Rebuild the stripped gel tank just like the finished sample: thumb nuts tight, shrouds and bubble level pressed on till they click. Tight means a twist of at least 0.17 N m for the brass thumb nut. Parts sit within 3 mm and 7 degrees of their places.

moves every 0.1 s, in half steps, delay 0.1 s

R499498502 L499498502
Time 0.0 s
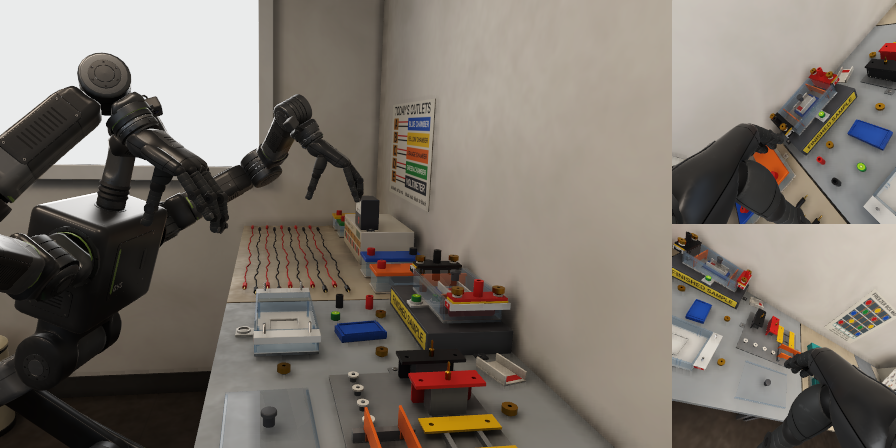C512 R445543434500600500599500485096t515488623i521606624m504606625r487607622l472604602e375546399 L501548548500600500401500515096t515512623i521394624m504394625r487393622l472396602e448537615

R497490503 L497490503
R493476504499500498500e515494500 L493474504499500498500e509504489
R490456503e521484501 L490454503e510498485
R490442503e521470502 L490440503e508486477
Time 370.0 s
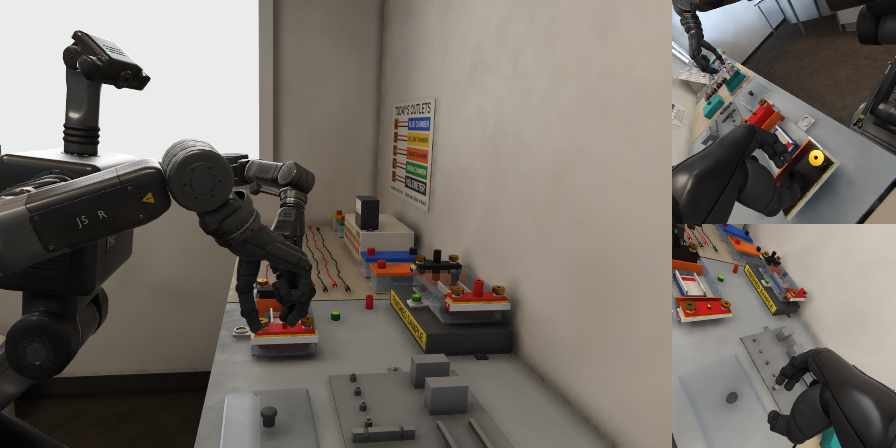C512 R482570404500600500580500560033t515522624i524570625m507571625r490540566l479539559e394544363 L471588533500600500513500599028t515475624i523432625m507431625r490460566l479461560e427540615

L499514502t500491500i500508500m500508500
L499528502t500498500i500501500m500501500
L499524502t500495499i500502500m500502500r500500498l500500498
L498512501t499497500i500503500m500503500r500500499l501500500
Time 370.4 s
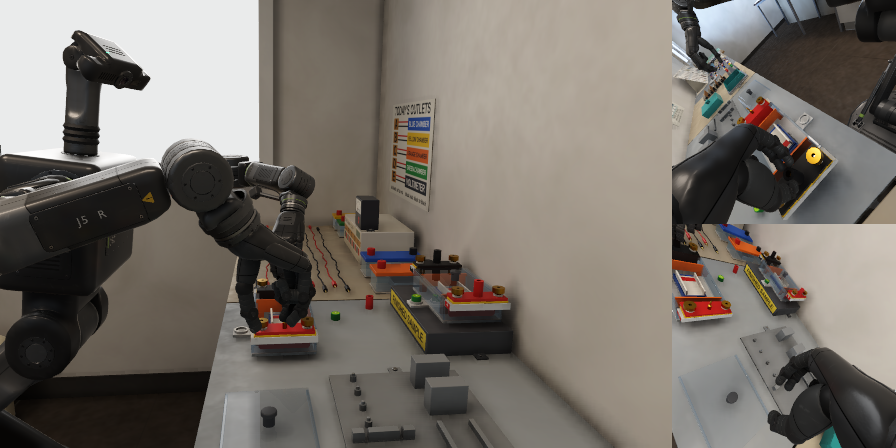C512 R482569404500600500580500560033t515522624i524570625m507571625r490540566l479539559e394544363 L471592533500600500513500599019t515470625i523436625m507435625r490460566l479461559e427541615

Lr501500500
Lt500497500i500505500m500505500r500500501l500500501
Lt500499500i500501500m499500500
Lt501496498i500501499m500500499r500500498l500499499
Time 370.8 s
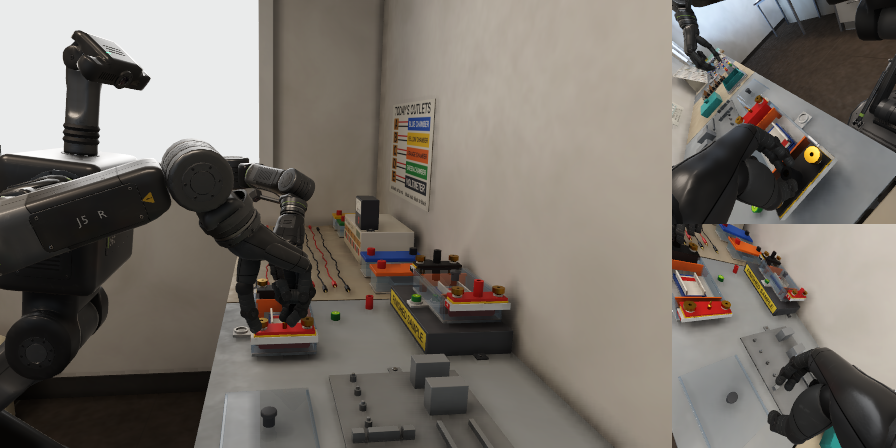C512 R482570404500600500580500560033t515522624i524570625m507571625r490540566l479539559e394544363 L471593533500600500513500599013t515467625i524439626m507439625r490460566l479461559e427542615

L499500502r500500497l501500498
Lt500495498i500503499m500503499l501500497
Lt500496500r500500497l500500497
L499496502t500497500r500499498
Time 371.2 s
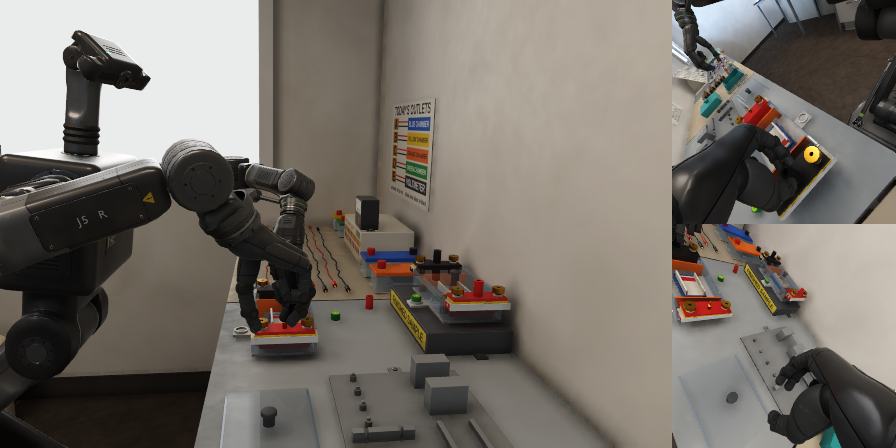C512 R482570404500600500580500560033t515522624i524570625m507571625r490540566l479539559e394544363 L471593533500600500513500599012t515466623i524439625m506439625r490460563l479461557e427542615

L499492502r500499498
L499488502t500496499l500499499
L498486501
L498486501
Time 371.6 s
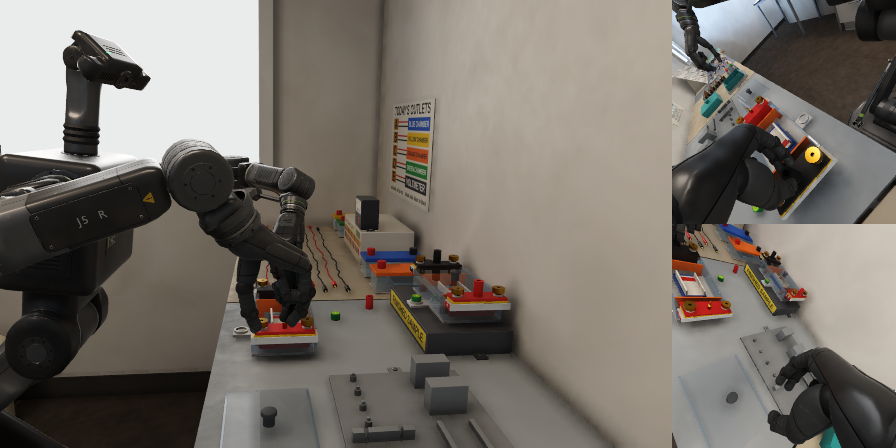C512 R482570404500600500580500560033t515522624i524570625m507571625r490540566l479539559e394544363 L471592533500600500513500599012t515467624i524440625m506439625r490459561l478460555e427542615

L498486501
hold
L499494502
hold
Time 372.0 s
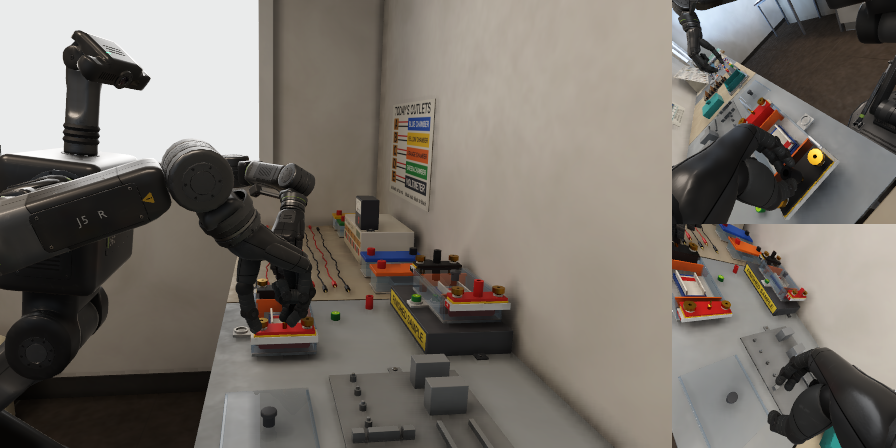C512 R482570404500600500580500560033t515522624i524570625m507571625r490540566l479539559e394544363 L471590533500600500513500599012t515466624i524440625m506439625r490459561l478460555e427541615

hold
L496506501
L496512501
L498514501
L499510502
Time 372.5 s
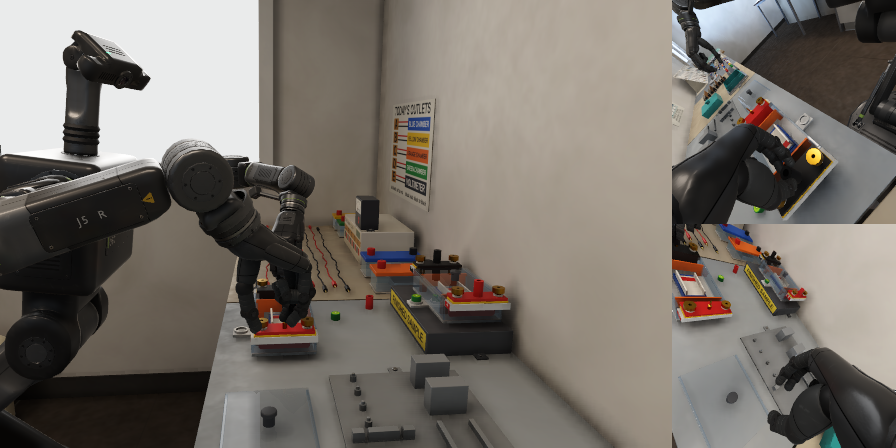C512 R482570404500600500580500560033t515522624i524570625m507571625r490540566l479539559e394544363 L471591533500600500513500599012t515466624i524440625m506439625r490459561l478460555e427542615

L499506502
hold
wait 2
Lt501498500i500501500m500501500
Lt500501500i500501500m500501500
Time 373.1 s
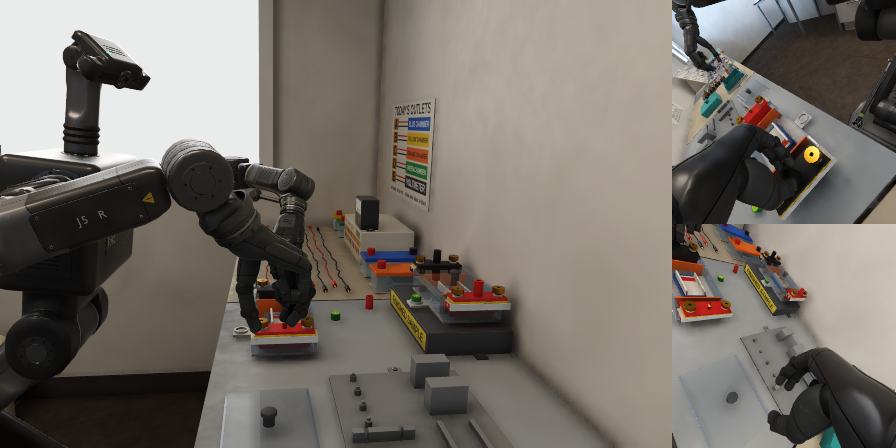C512 R482570404500600500580500560033t515522624i524570625m507571625r490540566l479539559e394544363 L471592533500600500513500599012t515466624i524440625m506439625r490459561l478460555e427542615

Li500499500m500499500
Lt500502500i500498500m500498500
Lt500502500i500497500m500497500
Lt500503500i500497500m500497500
